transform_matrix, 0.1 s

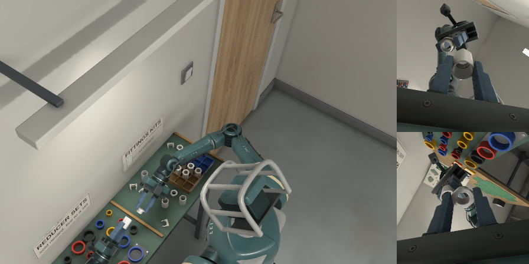R 431 50 206, 1 87 -50, -71 -35 -61, 30. L 443 150 199, -1 -94 34, 19 33 92, 29. Base. Camera -111 683 1764, 29 -55 -78, -83 -55 8
right matrix: 0.706 -0.709 0.008 0.431 -0.359 -0.348 0.866 0.050 -0.611 -0.614 -0.500 0.206; gripper: 0.030
left matrix: 0.981 0.194 -0.011 0.443 -0.076 0.330 -0.941 0.150 -0.179 0.924 0.339 0.199; gripper: 0.029
base: 0.000 0.000 0.000

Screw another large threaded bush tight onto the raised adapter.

right matrix: 0.707 -0.707 0.008 0.438 -0.273 -0.263 0.925 0.068 -0.652 -0.656 -0.379 0.222; gripper: 0.025
left matrix: 0.981 0.194 -0.011 0.443 -0.076 0.333 -0.940 0.150 -0.178 0.923 0.341 0.199; gripper: 0.024
